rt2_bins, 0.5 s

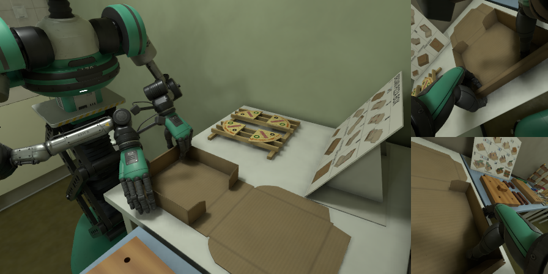R 469 -62 820, 18 9 -98, 81 -58 10, 96, tips 15 -11 122, 21 106 124, 4 106 125, -13 107 121, -28 104 102. L 388 113 830, -11 -1 -99, -99 -5 11, 15, tips 15 -25 124, 15 -67 125, 6 -44 74, -10 -40 67, -21 -39 60. Base. Camera 968 -349 1317, -60 62 -50, 74 67 -4

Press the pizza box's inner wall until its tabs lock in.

0 128 128 128 128 128 128 0 128 128 128 128 128 128 128 128 128 128 128 128 128 128 128 128 128 128 128 128 128 219 128 126 128 128 130 128 128 127 130 128 129 127 128 128 128 128 128 128
